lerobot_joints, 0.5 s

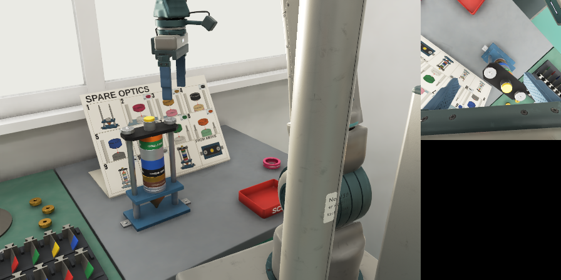R joints -3 5 10 101 0 74 140, 464 93 327, 0 1 -100, -81 59 1, 110. Torso joints 466. Camera -319 378 541, 83 -40 -39, -44 -90 -1
{"j1.pos": -3.3, "j2.pos": 4.8, "j3.pos": 10.0, "j4.pos": 101.5, "j5.pos": -0.5, "j6.pos": 74.0, "j7.pos": 139.6, "grip.pos": 100, "t1.pos": 465.8}

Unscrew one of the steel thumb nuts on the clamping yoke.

{"j1.pos": -5.7, "j2.pos": 7.8, "j3.pos": 8.9, "j4.pos": 102.8, "j5.pos": -0.8, "j6.pos": 69.8, "j7.pos": 167.4, "grip.pos": 35, "t1.pos": 465.8}
